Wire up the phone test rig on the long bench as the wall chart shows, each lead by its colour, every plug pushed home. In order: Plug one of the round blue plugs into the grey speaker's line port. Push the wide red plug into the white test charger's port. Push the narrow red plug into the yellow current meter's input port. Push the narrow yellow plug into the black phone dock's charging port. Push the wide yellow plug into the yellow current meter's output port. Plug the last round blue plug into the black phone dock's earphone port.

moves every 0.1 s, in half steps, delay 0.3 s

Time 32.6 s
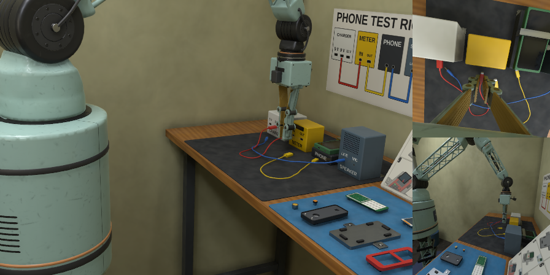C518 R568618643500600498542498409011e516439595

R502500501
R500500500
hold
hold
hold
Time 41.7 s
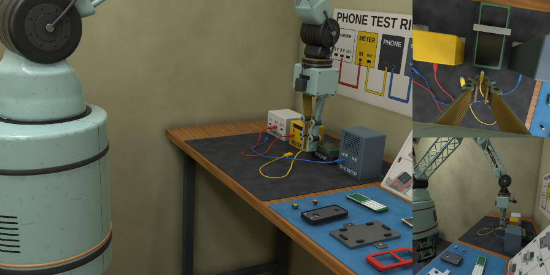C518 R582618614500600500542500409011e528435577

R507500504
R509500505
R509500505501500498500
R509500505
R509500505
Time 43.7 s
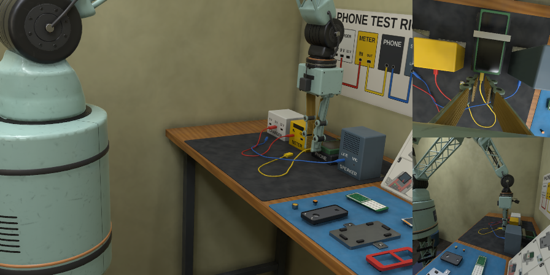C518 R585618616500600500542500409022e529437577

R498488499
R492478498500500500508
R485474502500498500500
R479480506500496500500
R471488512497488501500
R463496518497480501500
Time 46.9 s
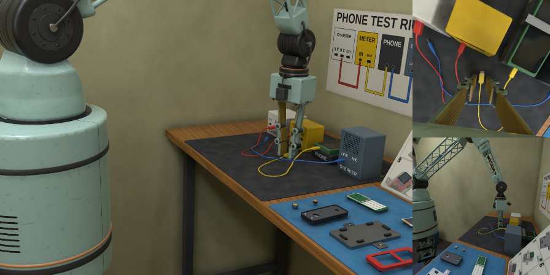C518 R567627625500600500567500426027e523439588

hold
hold
hold
hold
hold
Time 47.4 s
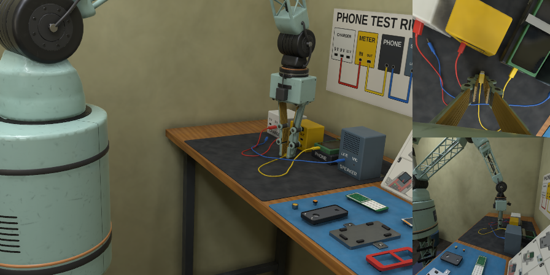C518 R567627625500600500567500426015e523439588

hold
R500486500
R500468500500504500500
R500450500500512500500
R501444503499518502500
R502452507497518501500
R505466512497516501500
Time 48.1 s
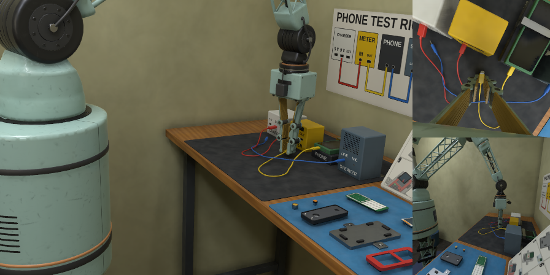C518 R567622625501600500565500424015e522437587

R508482521499516502500
R512490529500516500500
R513498533500516500500
R513506533500514500500
R513518527501512498500
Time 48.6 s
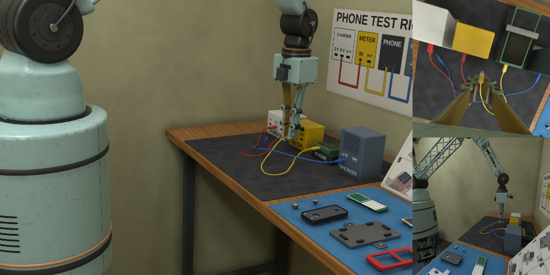C518 R569612628500600500552500414015e518430585

R511524520503508499500
R509522511503504499500
R507518504
R503510503
R502506501
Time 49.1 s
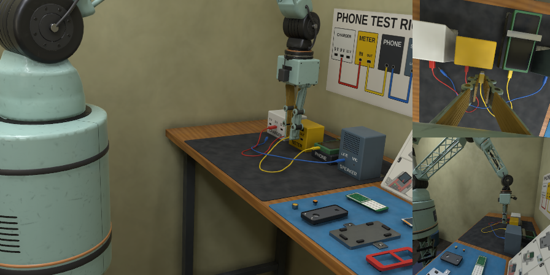C518 R572616636499600499542499409015e519436589

hold
R500500500
hold
hold
hold
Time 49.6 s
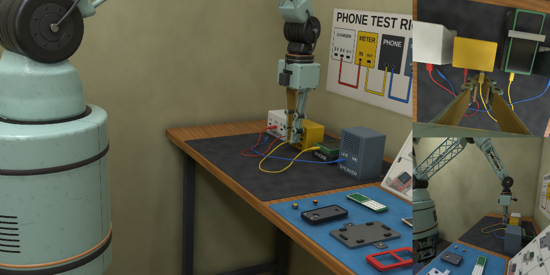C518 R573618636500600500542500409015e520438590

R501500503
R505500506
R508500507
R510500507
R509500505501500498500
R510502503
R511500505
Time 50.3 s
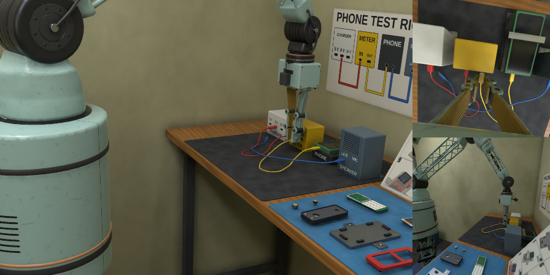C518 R574618637500600500542500409015e521439591

R513500506503500499500
R515500507
R517500507
R517500507501500496500
R517500507
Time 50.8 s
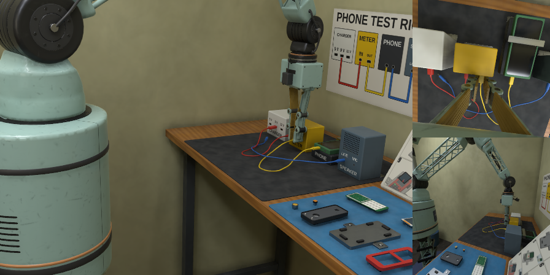C518 R576618638500600500542500409015e521440591

R518500510
hold
hold
R507500504
R500500500501500498514
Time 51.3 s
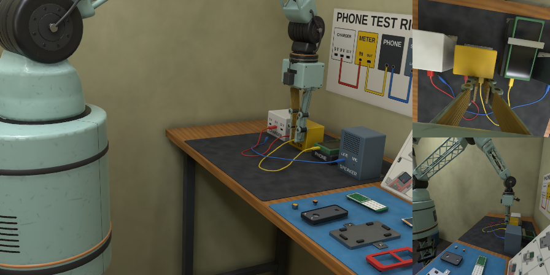C518 R577618638500600499542500409015e522441591

R498500499500500500511
hold
hold
R500498500
R496486499
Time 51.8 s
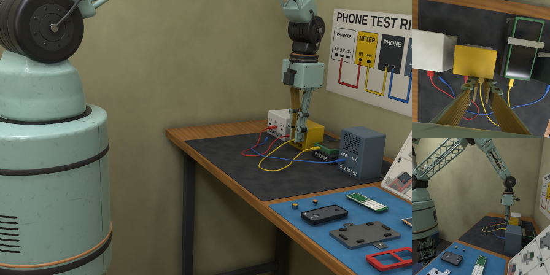C518 R577618638500600500542500409019e522440591

R490472497500500500494
R484468505500498500504
R478472516499492502500
R472486529497482501500
R469496540499474502500
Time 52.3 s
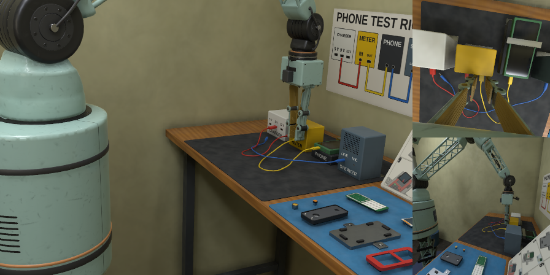C518 R575615638501600500542500409023e520438590

R467502546499466502500
R467502544500464500500
R468502542500464500500
R468502542500462500500
R467502544502462501500
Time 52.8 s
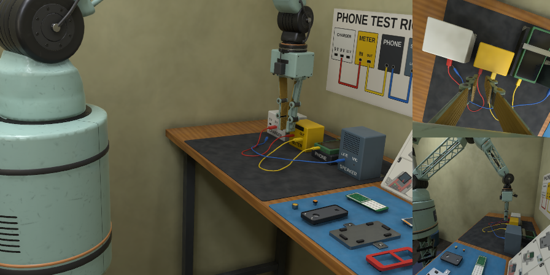C518 R568611646500600500559500419023e514436594

R467504546502464501500
R470504543502472501500
R474508538502482501500
R482508524502490501500
R493506508
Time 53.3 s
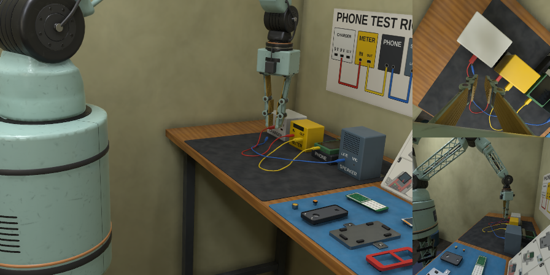C518 R559612659500600500584499445023e508437602

R500504500
hold
hold
hold
R509504499
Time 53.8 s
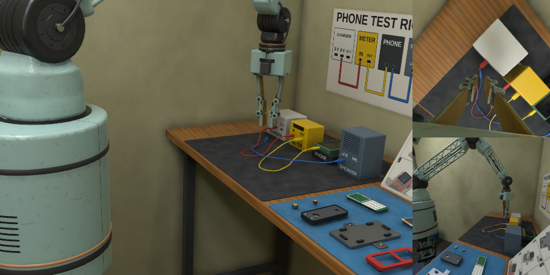C518 R555613664500600500588500453023e505439606

R520508496
R523516495
R516522497
R506538500
R500550500
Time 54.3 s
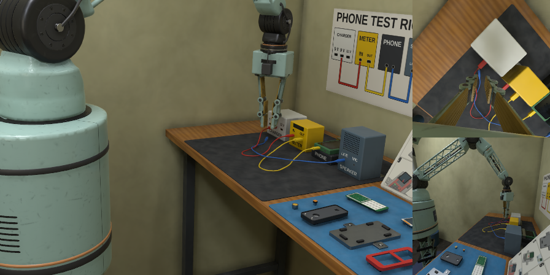C518 R557614664500600500588500453023e507440605

R491540501
R484514505
R479498506
R481500507
R489506503
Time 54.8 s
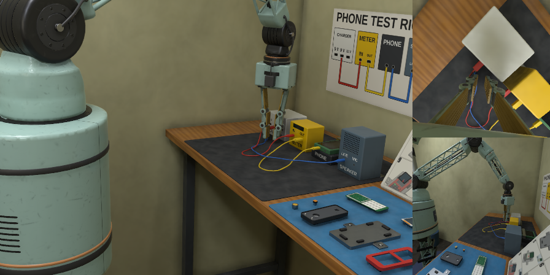C518 R559624663499600500588500453023e510448608

R496508501
R498512499
R498512499
R500508500
hold
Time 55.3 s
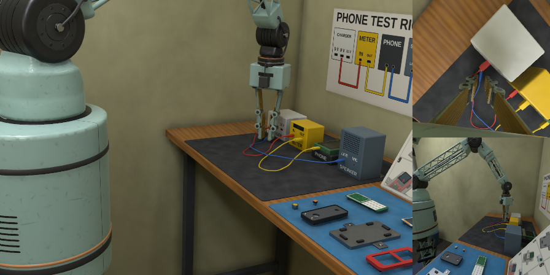C518 R555625664500600500588500453023e508447609

R500502500
hold
R500502500500500500477
hold
hold
hold
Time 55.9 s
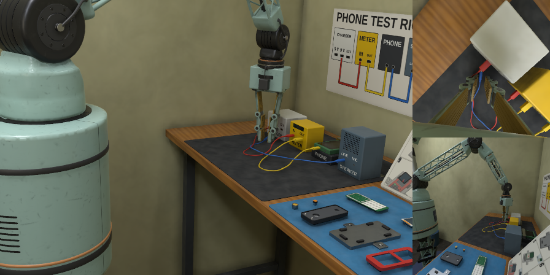C518 R555627664500600500588500453023e509448610

hold
hold
hold
hold
R498492485
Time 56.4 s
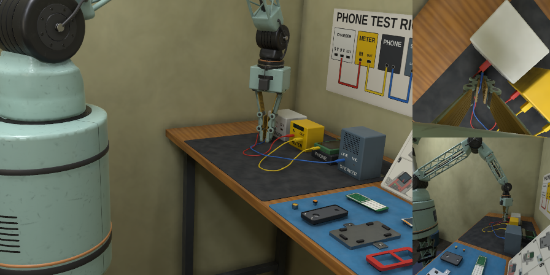C518 R555627664500600500588500453007e509449610

R499482468
R499466458500504500500
R499454456497508501500
R499446462497512501500
R505446470497516501500
R516462463497518503500
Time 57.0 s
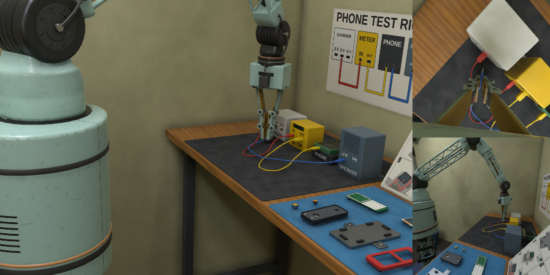C518 R554622657501600501587500451007e509443606

R530480451497520503500
R542494433497526501500
R548496419500534500500
R552500414500536500500
R554500414498534499500
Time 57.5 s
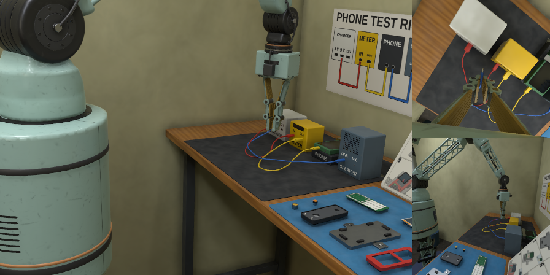C518 R559612646500600500578500437007e509433597

R555500412496534499500
R553500410496532499500
R552500416498526499500
R546502426498518499500
R536512446496510499500
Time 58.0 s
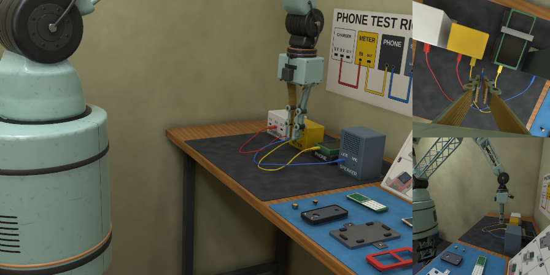C518 R573612622500600501553501415007e520430582

R525524468496504499500
R516530488
R507524498
R504514501
R502506501
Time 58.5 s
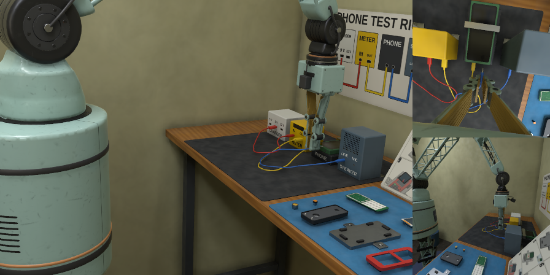C518 R583615606499600500542501409007e529431571

hold
hold
hold
hold
R501500503
R501500504
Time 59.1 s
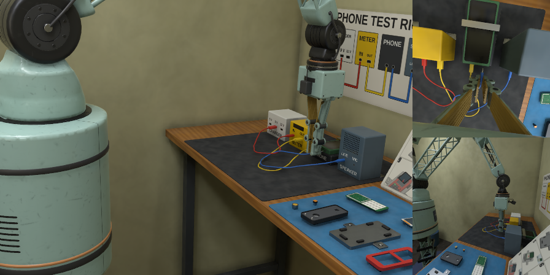C518 R584618606500600500542500409007e531434572

R505500506
R509500505501500498500
R509500505
R509502505
R510502503
R511500504
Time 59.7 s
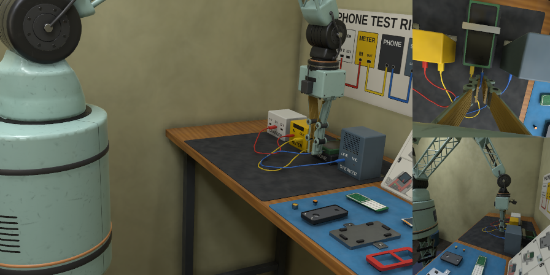C518 R585618608500600500542500409007e531435573

R511500505
R513500506
R513500506
R515500507503500497500
R517500507
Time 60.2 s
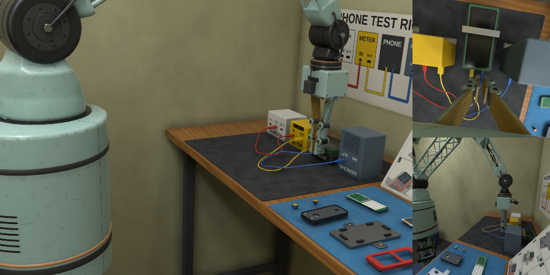C518 R587618609500600500542500409007e532436573

R515500507501500496500
R515500507
hold
hold
R508500502503500497500
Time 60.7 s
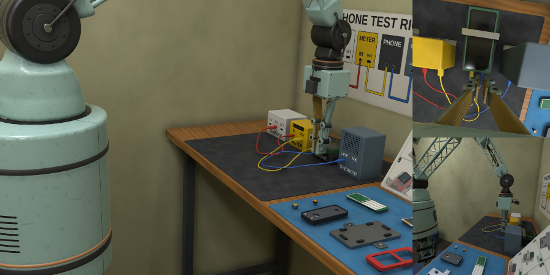C518 R588618609500600499542500409007e532437573

R500500500501500498514
R499500497500500500511
hold
hold
R499498502
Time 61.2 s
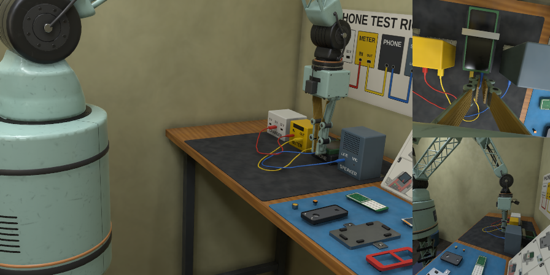C518 R588618609500600500542500409007e532437573

R496486499
R493472496500500500540
R489458495500500500540
R485452493500500500540
R478454491500500500540
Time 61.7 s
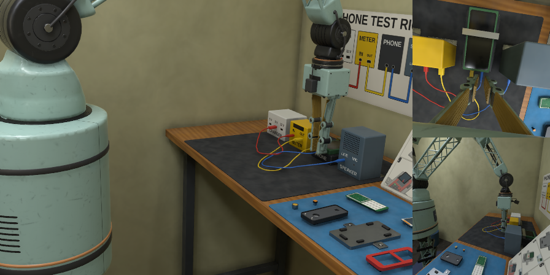C518 R588616609500600500542500409018e532436573

R469460486497500501540
R462462482497500501540
R451462476499500502527
R438458470
R432454468
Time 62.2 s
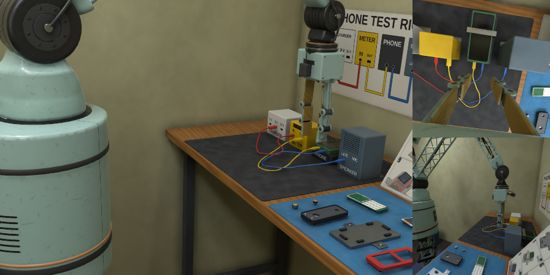C518 R582605606501600500542500409070e525425569

R441460473
R458472481
R476486488
R487492494
R497498497
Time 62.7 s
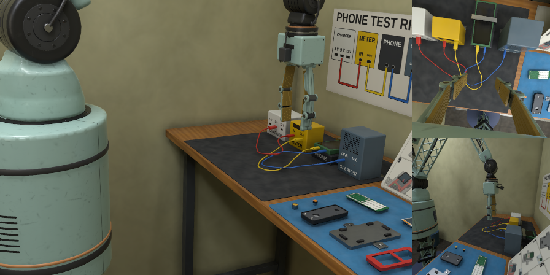C518 R566593599502600501542500409090e513410563

R500500500
hold
hold
hold
hold
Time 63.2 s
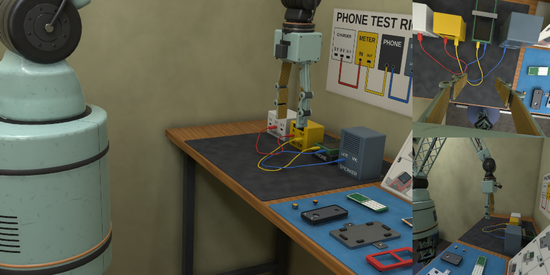C518 R563592597500600500542500409090e511407562

hold
hold
hold
hold
hold
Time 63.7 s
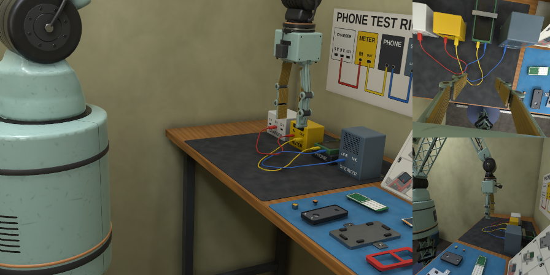C518 R563592598500600500542500409090e511408562

hold
hold
hold
hold
hold
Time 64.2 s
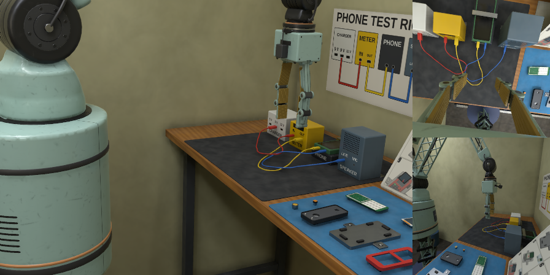C518 R563592598500600500542500409090e511408562

done
